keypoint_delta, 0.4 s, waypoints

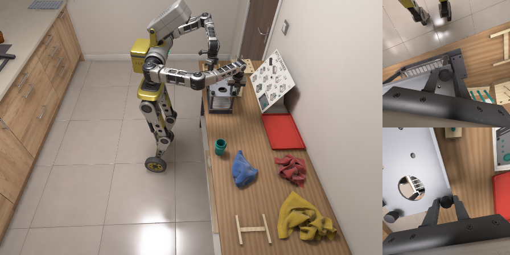R 313 1048 1213, 0 100 0, 100 0 -4, 34. L 170 1050 1441, 0 100 0, 50 0 87, 34. Base. Camera 1238, 2 76 65, 100 -3 0

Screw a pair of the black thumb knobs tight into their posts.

R500500501517500458483500541 L501500501454501503543500494 B500500500
